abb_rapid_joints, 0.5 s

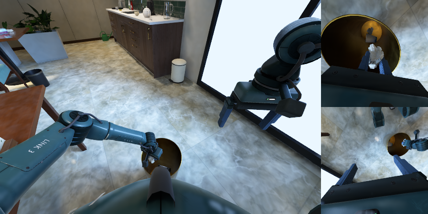R joints -31 125 46 129 -61 79 -117, 328 -233 915, -1 -1 -100, 8 100 -1, 106. L joints 67 9 -124 71 -108 45 -131, 428 44 481, 8 -5 -100, 48 88 0, 27. Torso joints 245. Base. Head 0 43. Camera 112 0 1178, 73 0 -68, 0 -100 0
T_ROB_R: MoveAbsJ [-31.2,125.3,45.6,129.1,-61.1,78.8,-116.9], vmax, fine, tool0;
T_ROB_R: g_MoveTo 106.1;
T_ROB_L: MoveAbsJ [67.5,9.0,-124.3,70.8,-108.4,44.6,-131.1], vmax, fine, tool0;
T_ROB_L: g_MoveTo 26.7;
Set_torso [244.5];
Set_base [0.0,0.0,0.0];
Set_head [0.1,42.9];

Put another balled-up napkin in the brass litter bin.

T_ROB_L: MoveAbsJ [64.3,5.5,-124.1,63.8,-107.5,42.5,-136.2], vmax, fine, tool0;
T_ROB_L: g_MoveTo 84.7;
Set_base [-0.1,-0.2,0.0];
Set_head [-0.1,42.8];
